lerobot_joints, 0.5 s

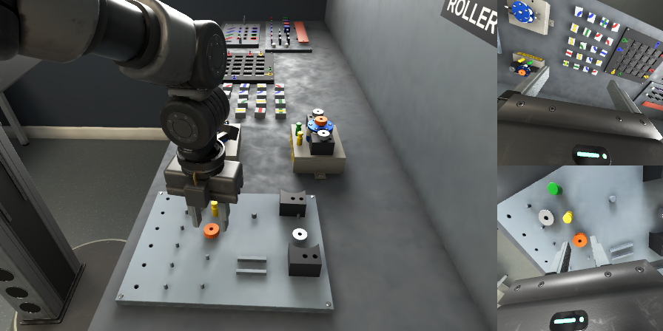R joints 103 32 -126 104 -59 4 -97, 514 -271 36, 0 0 -100, 97 -24 0, 38. L joints 132 15 -131 77 -74 46 143, 590 229 332, 0 0 -100, 0 100 0, 110. Torso joints 759. Base. Camera 573 -645 449, 2 79 -62, 100 -3 -2
{"right_j1.pos": 103.1, "right_j2.pos": 32.2, "right_j3.pos": -126.2, "right_j4.pos": 103.5, "right_j5.pos": -59.2, "right_j6.pos": 4.2, "right_j7.pos": -97.0, "right_grip.pos": 34, "left_j1.pos": 132.4, "left_j2.pos": 14.9, "left_j3.pos": -130.7, "left_j4.pos": 76.5, "left_j5.pos": -74.4, "left_j6.pos": 45.7, "left_j7.pos": 143.0, "left_grip.pos": 100, "t1.pos": 759.0, "forward.pos": 0.0, "left.pos": 0.0, "turn_left.pos": 0.0}

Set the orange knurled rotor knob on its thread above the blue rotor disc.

{"right_j1.pos": 100.7, "right_j2.pos": 31.8, "right_j3.pos": -126.6, "right_j4.pos": 102.1, "right_j5.pos": -58.0, "right_j6.pos": 2.7, "right_j7.pos": -97.8, "right_grip.pos": 34, "left_j1.pos": 132.4, "left_j2.pos": 14.9, "left_j3.pos": -130.6, "left_j4.pos": 76.6, "left_j5.pos": -74.4, "left_j6.pos": 45.7, "left_j7.pos": 143.0, "left_grip.pos": 100, "t1.pos": 759.1, "forward.pos": 0.1, "left.pos": 0.0, "turn_left.pos": 0.0}
